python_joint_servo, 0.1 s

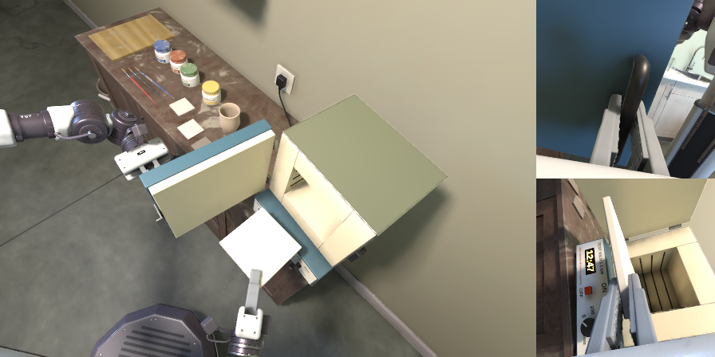R joints -55 36 -4 136 28 5 111, 344 -309 156, 100 6 -1, 1 0 100, 9. L joints 76 19 -101 70 -16 78 -126, 444 -77 230, -65 -76 0, -76 65 0, 13. Torso joints 742. Camera 199 -294 798, 51 1 -86, 19 -98 11
right.servo_j([-0.952, 0.621, -0.075, 2.371, 0.482, 0.089, 1.937])
right.gripper.move(0.009)
left.servo_j([1.323, 0.338, -1.765, 1.218, -0.274, 1.359, -2.200])
left.gripper.move(0.013)
torso.move(0.742)

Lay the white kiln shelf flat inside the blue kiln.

right.servo_j([-0.953, 0.660, -0.033, 2.383, 0.489, 0.072, 1.982])
right.gripper.move(0.000)
left.servo_j([1.316, 0.358, -1.755, 1.239, -0.274, 1.335, -2.199])
left.gripper.move(0.000)
